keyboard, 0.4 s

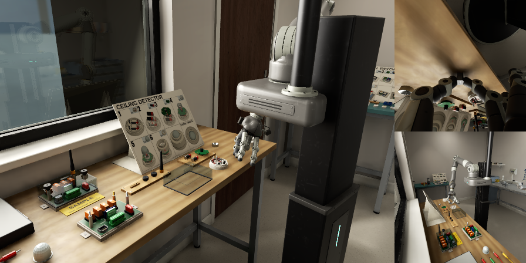R 187 525 1241, -42 90 -14, 19 -6 -98, 8, tips 0 -17 175, 30 110 168, 0 14 178, -30 109 169. Base. Camera 550, 0 32 95, 100 -1 0

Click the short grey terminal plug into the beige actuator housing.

> r9 x8 thumb 0 -3 1 index 0 -9 5 middle 0 4 3 ring 0 -7 5
